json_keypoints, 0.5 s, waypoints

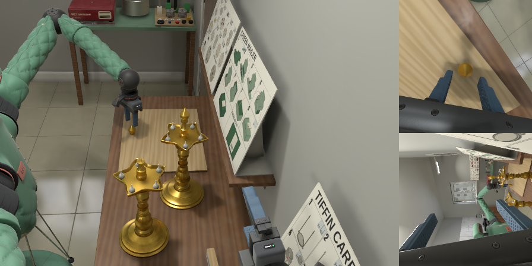R 625 -750 533, 15 99 7, 17 4 -99, 110. L 594 245 82, 0 0 -100, -38 93 0, 47. Camera 338 -1176 1087, 31 74 -59, 94 -34 5
{"right": {"points": [607.3, -868.5, 525.4, 614.5, -752.8, 597.3, 636.1, -747.5, 469.3]}, "left": {"points": [594.0, 245.4, 202.3, 581.4, 276.5, 82.3, 606.9, 214.2, 82.4]}}

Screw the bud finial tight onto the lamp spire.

{"right": {"points": [606.6, -868.6, 525.6, 613.7, -752.8, 597.5, 635.4, -747.6, 469.4]}, "left": {"points": [593.6, 244.0, 153.9, 581.1, 275.3, 33.9, 606.5, 213.0, 33.9]}}
